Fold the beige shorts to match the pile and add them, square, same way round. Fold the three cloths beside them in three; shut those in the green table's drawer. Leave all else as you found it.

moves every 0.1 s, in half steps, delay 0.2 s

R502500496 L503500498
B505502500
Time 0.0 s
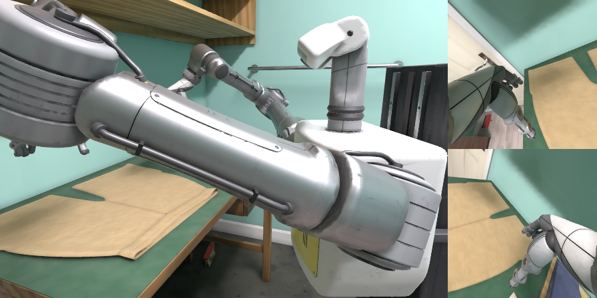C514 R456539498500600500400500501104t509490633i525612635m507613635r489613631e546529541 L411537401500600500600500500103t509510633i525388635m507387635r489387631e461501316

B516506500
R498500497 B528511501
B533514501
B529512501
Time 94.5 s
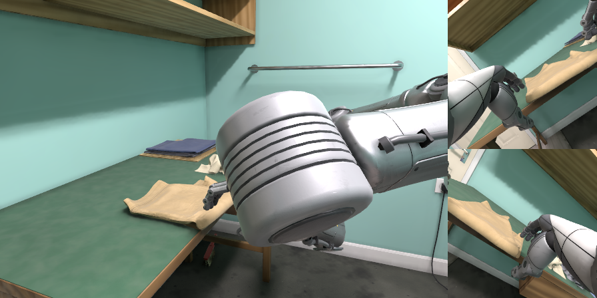C514 R523580464451585520422447532075t511505634i525596635m506597635r488597631e606547525 L500581407449581527572558462074t511494634i525404636m507404635r489403631e513521308

R487526495504502512500e498520490 L489526515505498507500
R487526499502502510500e500516493 L486526512
R485526503503500508500 L485524510502500503500
R483526504 L484524509502500503500
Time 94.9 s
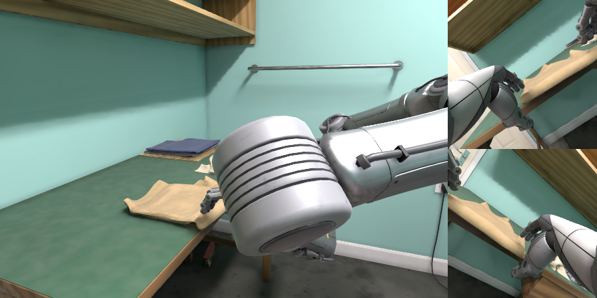C514 R519585463444579524427439531075t511505634i525596635m506597635r488597631e604552521 L497586411444578529569563464074t511495634i525404636m507404635r489403631e512526313

R483526504501500502500 L484524509
R483522504 L485520506
R486518505 L488518504
R488512504 L490514502
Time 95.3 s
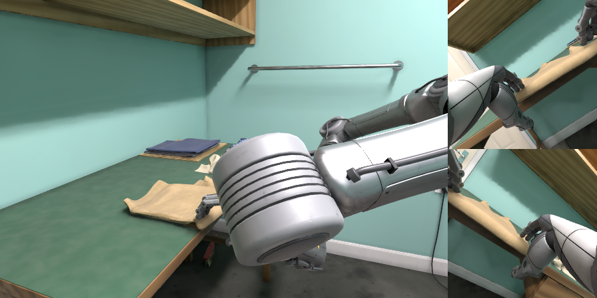C514 R516591464441577525429436530075t511505634i525596635m506597635r488597631e604555520 L494591414443577529568564465075t511495634i525404636m507404635r489403631e512530316

R491508501 L494512502
R496504501 L497506500e498500511
hold
hold
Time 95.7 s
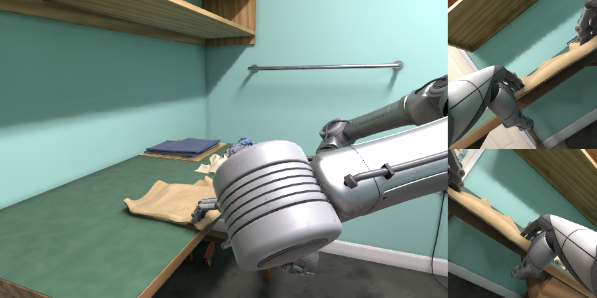C514 R513594465441577525430436530075t511505634i525596635m506597635r488597631e604556519 L492594415443576530568564465075t511495634i525403636m507404635r489403631e512532316

hold
R499498498t500501500i500498500m500498500r500498500 L497498500i500501500m500502501r500502500
R497496500t501504500i500494500m500495500r500495500 L496496501t501497500i500504500m500505500r500505500
R497494500 L496496501m500505500r500505500
R496494498t501504500i500494500m500495500r500495500 L496496501i500504500m500505500r500505500
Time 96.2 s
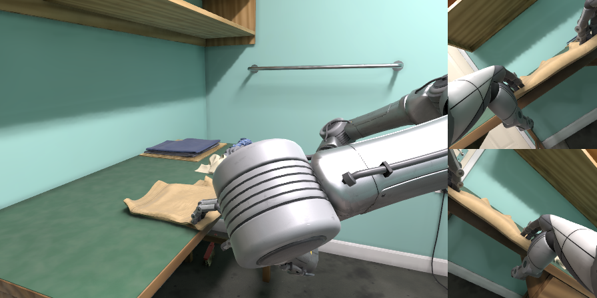C514 R512594466441577525430436530075t511505634i525596635m506596635r488597631e604556519 L491594415443576530568564465074t511495634i525404636m507404635r489403631e512532317

R496494498t501504500i500494500m500495500r500495500e495490503 L496496501t501497500i500505500m500505500r500505500
R496496501t501504500m500495500r500495500 L494496499m500505500r500505500
R496494501t501504500i500495500m500495500r500495500 L496496498t501497500i500505500m500505500r500505500
R497496500t501504500i500495500m500495500r500495500 L497494500t501497500i500505500m500505500r500505500
